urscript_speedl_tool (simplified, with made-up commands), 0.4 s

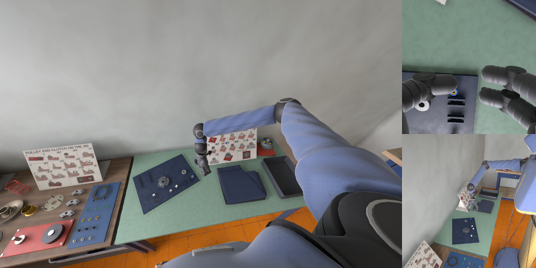R 3 856 522, 2 100 1, 55 0 -84, 27, tips 0 -25 158, 15 24 160, -15 24 160. Base. Camera 1734, 0 69 72, 100 0 0

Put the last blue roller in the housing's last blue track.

speedl(in_tool([-0.113, -0.049, 0.114, 0.00, -0.04, 0.15]), a=5)
rq_move(211)
set_thumb([0.000, 0.000, 0.000])
set_index([0.000, 0.000, 0.000])
set_middle([0.000, 0.000, 0.000])
set_base([0.000, 0.000, 0.000])
